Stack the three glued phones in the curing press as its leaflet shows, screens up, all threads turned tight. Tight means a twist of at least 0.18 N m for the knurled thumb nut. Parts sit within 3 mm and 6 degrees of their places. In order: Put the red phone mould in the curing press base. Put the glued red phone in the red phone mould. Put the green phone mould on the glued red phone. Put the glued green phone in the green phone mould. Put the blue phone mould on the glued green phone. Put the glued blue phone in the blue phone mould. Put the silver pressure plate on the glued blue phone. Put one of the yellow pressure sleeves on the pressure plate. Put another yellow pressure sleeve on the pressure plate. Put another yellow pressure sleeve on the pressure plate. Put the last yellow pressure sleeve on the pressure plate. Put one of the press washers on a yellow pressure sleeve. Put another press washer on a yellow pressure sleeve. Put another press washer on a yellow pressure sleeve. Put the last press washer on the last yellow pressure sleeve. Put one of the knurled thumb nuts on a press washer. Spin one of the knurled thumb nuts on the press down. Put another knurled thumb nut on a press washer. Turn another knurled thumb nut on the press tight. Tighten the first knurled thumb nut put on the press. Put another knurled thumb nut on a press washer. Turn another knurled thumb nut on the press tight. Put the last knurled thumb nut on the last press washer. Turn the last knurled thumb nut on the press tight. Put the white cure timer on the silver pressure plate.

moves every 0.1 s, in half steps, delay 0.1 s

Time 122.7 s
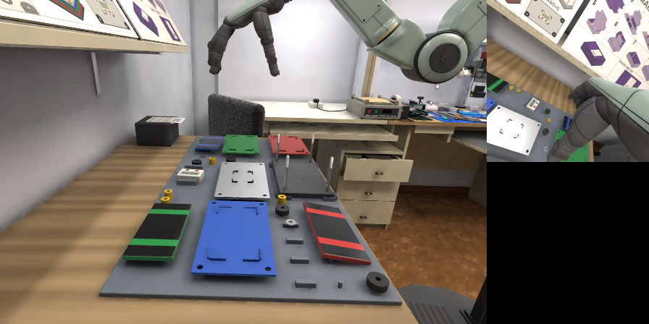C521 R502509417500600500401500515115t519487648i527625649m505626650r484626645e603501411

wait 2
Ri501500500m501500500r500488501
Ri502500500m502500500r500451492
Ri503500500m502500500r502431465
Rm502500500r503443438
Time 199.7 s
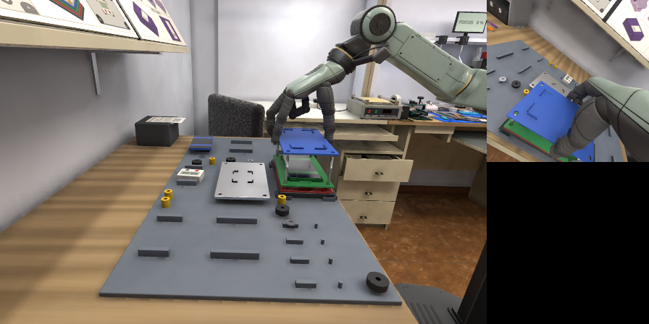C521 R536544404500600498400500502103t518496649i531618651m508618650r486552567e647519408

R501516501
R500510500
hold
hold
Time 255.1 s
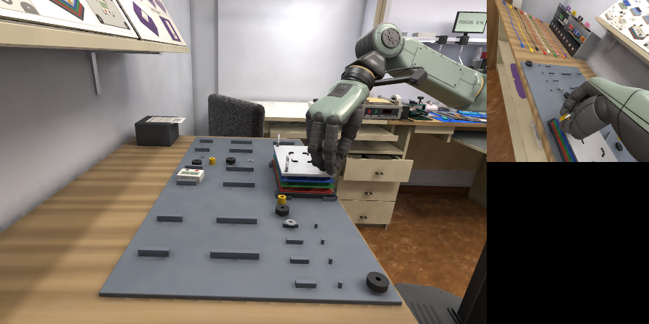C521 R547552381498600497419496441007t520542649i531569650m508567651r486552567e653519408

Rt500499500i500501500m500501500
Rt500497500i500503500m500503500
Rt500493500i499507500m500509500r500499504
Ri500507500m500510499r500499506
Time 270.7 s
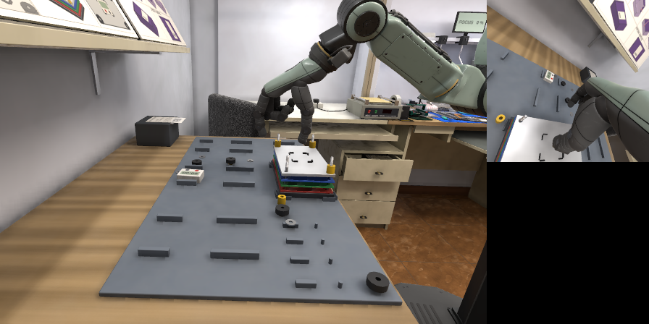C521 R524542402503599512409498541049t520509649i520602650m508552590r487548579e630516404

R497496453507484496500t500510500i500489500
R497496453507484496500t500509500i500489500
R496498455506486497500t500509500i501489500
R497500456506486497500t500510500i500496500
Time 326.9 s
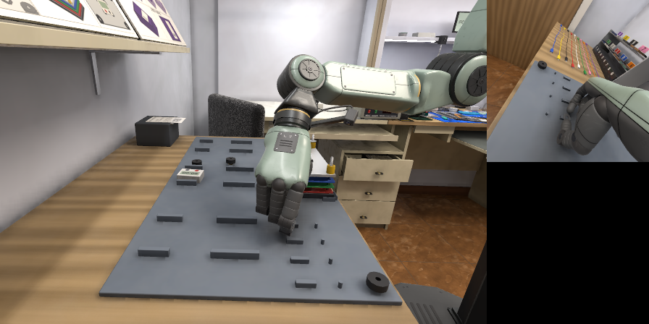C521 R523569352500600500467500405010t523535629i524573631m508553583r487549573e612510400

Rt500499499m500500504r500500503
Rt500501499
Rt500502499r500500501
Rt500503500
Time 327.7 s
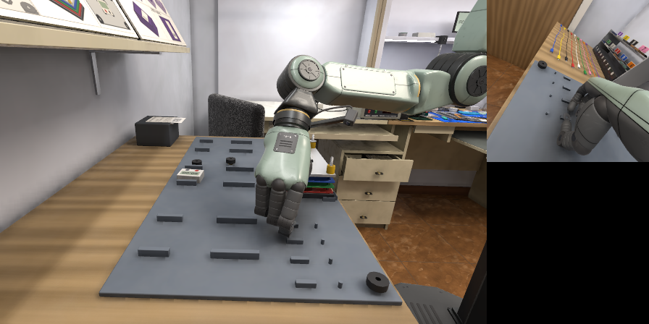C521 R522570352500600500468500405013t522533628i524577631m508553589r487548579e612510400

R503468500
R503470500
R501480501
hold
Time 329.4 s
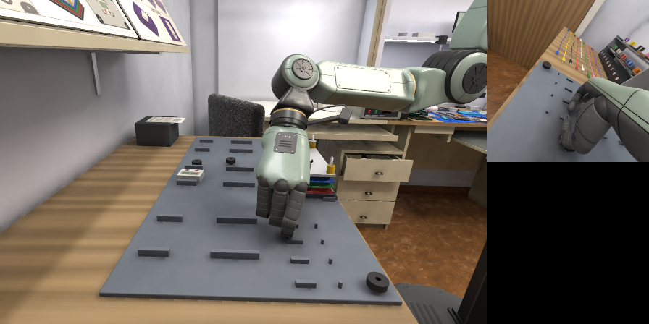C521 R522569352500600500476500403012t522535629i524577631m508553589r487548579e609509400

hold
Rt500504500i501494500
Ri501494500
Rt500502500i501494500
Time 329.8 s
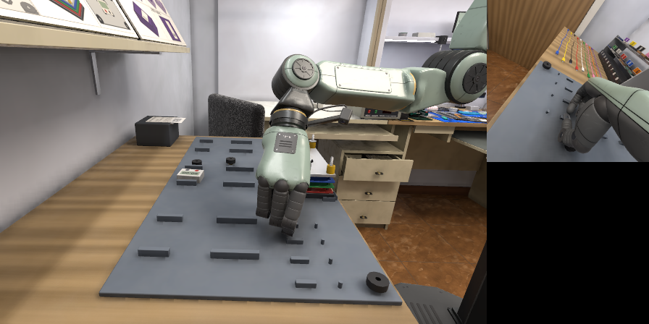C521 R523569352500600500476500403005t522538629i524571631m508553589r487548579e609509400

Rt500498499i500499499
Rt500501498i500498498m500500499r500500499
Rt500502498i500498498m500500496r500500496
Rt501504499i501497499
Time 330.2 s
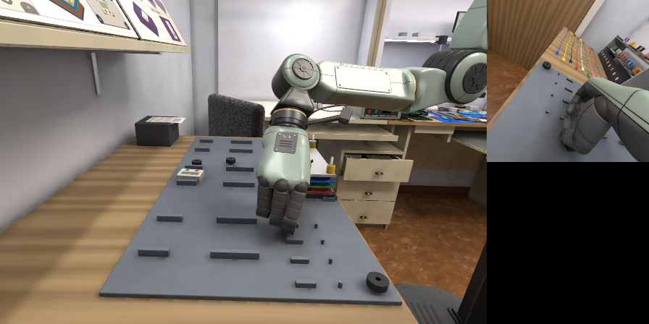C521 R523569352500600500476500403003t522538628i525568631m508553589r487548579e609509400

Ri501496499m500500496r500500496
Rt501504499m500500496r500500497
Rm500500496r500500497
Rm500500496r500501497
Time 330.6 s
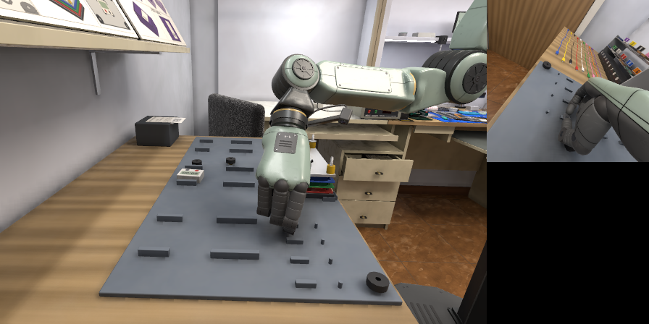C521 R523569352500600500476500403003t522538629i525568631m508553584r487548574e609509400

hold
R500500500m500500498r500501498
R501492501m499500500r500501500
R503482503m500500502r500501501
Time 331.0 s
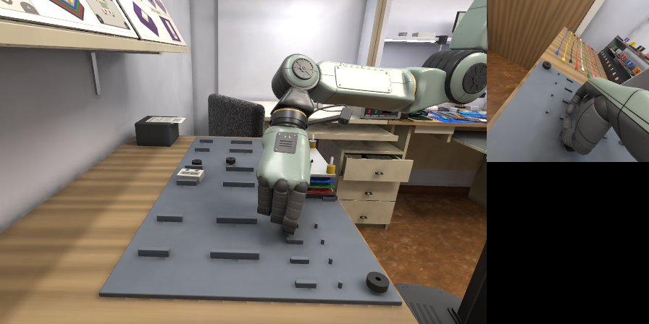C521 R523569352500600500476500403003t522538629i525567631m508553580r487549571e609509400

R506474508r500500502
R513468515m500500502r500500502
R521462525
R528458534
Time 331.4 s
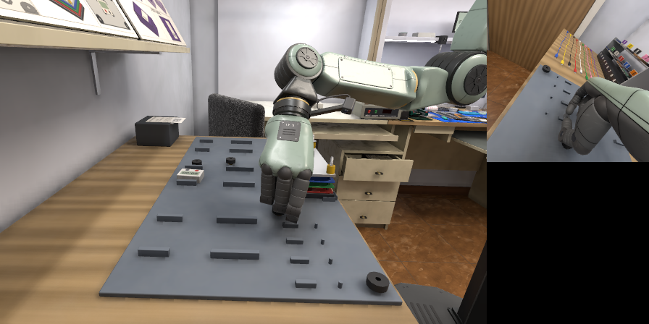C521 R524564354499600500476500403003t522538629i525567631m508553582r487550572e611510401

R537456545
R544458555
R547460558
R547462558
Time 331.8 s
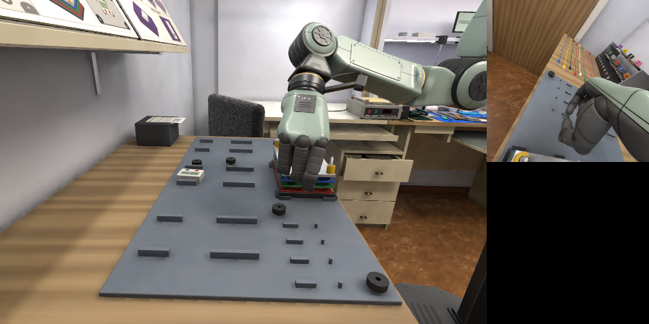C521 R530555362499600500476500403003t522538629i525567631m508553582r487550573e618513404

R543470554
R538478547
R531486540
R527494533
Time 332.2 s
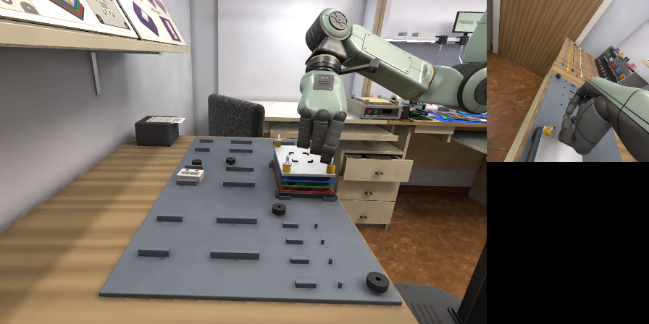C521 R541547375499600500476499403003t522538629i525567631m508553582r487550573e626516408

R518500522
R512506514
hold
hold
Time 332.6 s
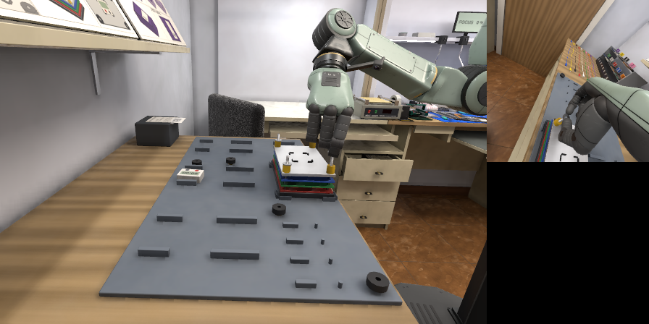C521 R546547381499600500476500403003t522538629i525567631m508553582r487550573e630516409

R500500500
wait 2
R499502499
R500506497
R500508497
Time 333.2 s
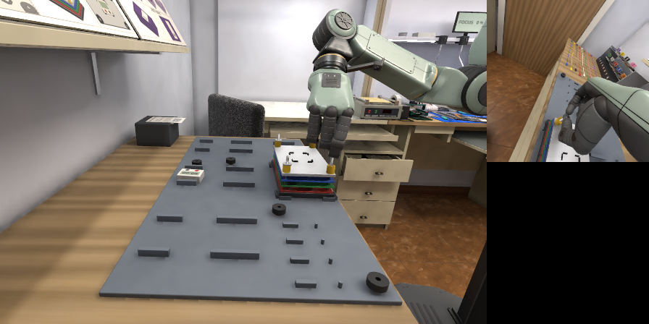C521 R546547381500600500476500403003t522538629i525567631m508553582r487550573e630516409

R500508500
R500508500
R500510500
R501510501
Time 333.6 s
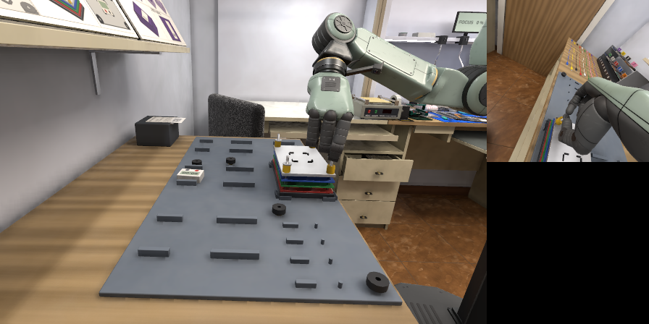C521 R546549380500600500476500403003t522538629i525567631m508553582r487550573e630517409

R500510500
R500510500
R500508500
R501508501
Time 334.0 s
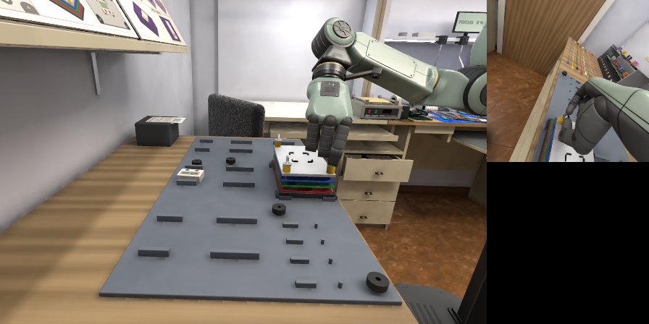C521 R546551380500600500476500403003t522539629i525568631m508553582r487550573e631517409

R501510501
hold
R500502500
hold
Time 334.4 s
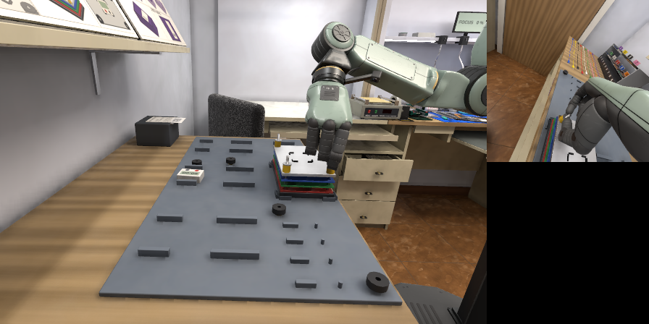C521 R546553380500600500476500403003t522539629i525568631m508553582r487550573e631517409

hold
Rt500502499i500498499
Rt500499500i500499500
Ri500501500
Rt500499500
Rt500499500i500502500
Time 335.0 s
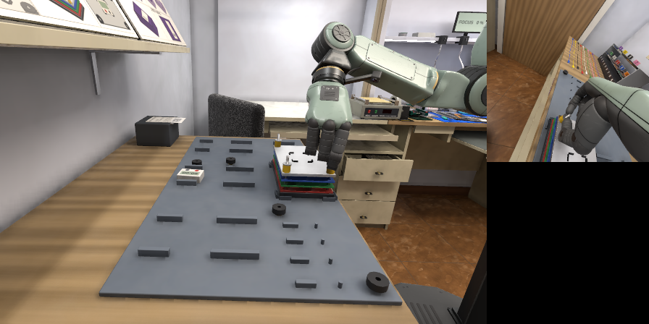C521 R546553380500600500476500403003t522538629i525568631m508553582r487550573e631517409

Rt500498500i500504500m500500501r500500501
Rt500495500i499508499m500500504r500499504
Rt500497500m500500505r500499505
Rt500499500m500500505r500499504
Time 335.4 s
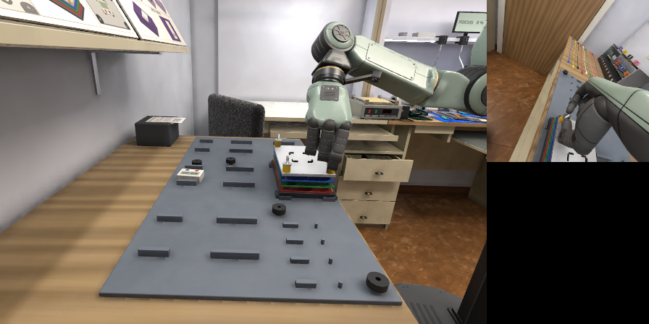C521 R546553380500600500476500403008t522536629i525573631m508553584r487550575e631517409

Rt500502500r500499503
Rt500502500m500500502
Rr500500501
Rm500500501
hold
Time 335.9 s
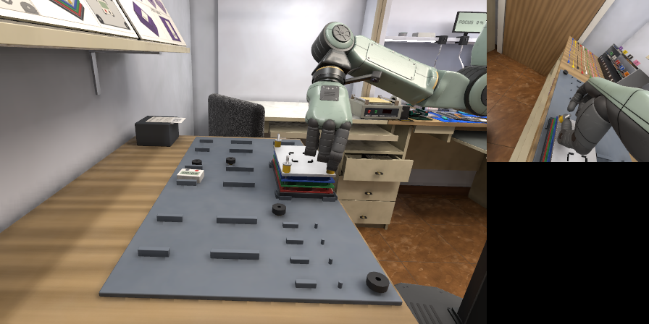C521 R546553380500600500476500403010t522536629i524577630m508553589r487548580e631517409

hold
R500482500
R500468500
R500476500
Ri500499500
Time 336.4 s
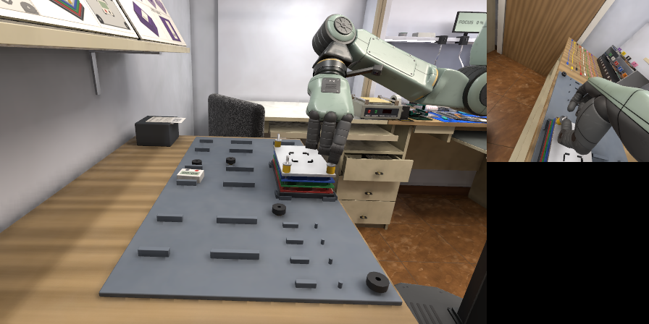C521 R546549380499600500476500403010t522536629i524577630m508553589r487548580e631517409

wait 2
Rt500499501i499502502m500500501
Rt500493509i499512513m499501511
Rt501477519i498528519m498517541
Rt500460517i503539514m499542554
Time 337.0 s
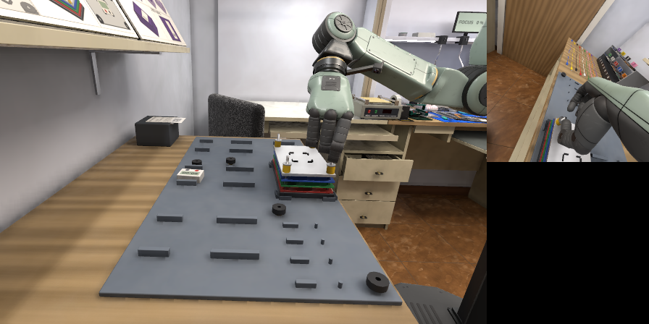C521 R546549380500600500476500403014t522534632i523581636m508552593r487548580e630517409

Rt500461508i505532505m500566543
Rt497475500i507518499m502554517
Ri506507499m502531502
Rm501511499
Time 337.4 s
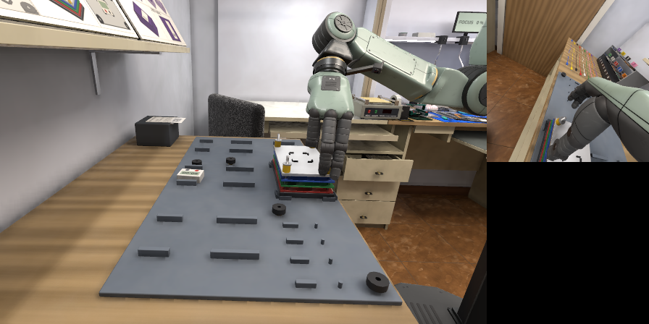C521 R546549380500600500476500403110t522490648i527623650m507615651r487548580e630517409

hold
hold
R494482503499504499500
R488466507499508499500
